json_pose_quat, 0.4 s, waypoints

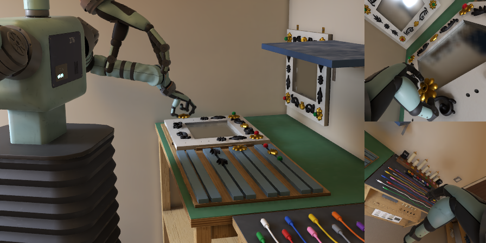R 397 -394 395, 0 0 -100, 100 0 0, 81, tips 13 -10 103, 18 89 104, 3 90 105. L 265 585 66, 1 1 -100, -82 -57 -2, 28, tips 12 -12 91, 14 -68 92, 5 -38 52. Base. Camera 638 -1148 495, -21 95 -24, 98 21 -3
{"right": {"position": [0.397, -0.394, 0.395], "rotation": [0.000, 0.708, 0.707, 0.002], "gripper": 0.081, "thumb": [0.013, -0.010, 0.103], "index": [0.018, 0.089, 0.104], "middle": [0.003, 0.090, 0.105]}, "left": {"position": [0.265, 0.585, 0.066], "rotation": [0.007, -0.887, 0.462, -0.003], "gripper": 0.028, "thumb": [0.012, -0.012, 0.091], "index": [0.014, -0.068, 0.092], "middle": [0.005, -0.038, 0.052]}, "base": [0.000, 0.000, 0.000]}

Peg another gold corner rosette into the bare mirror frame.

{"left": {"position": [0.209, 0.656, 0.053], "rotation": [0.010, -0.915, 0.404, 0.001], "gripper": 0.013, "thumb": [0.013, -0.020, 0.089], "index": [0.015, -0.058, 0.089]}}
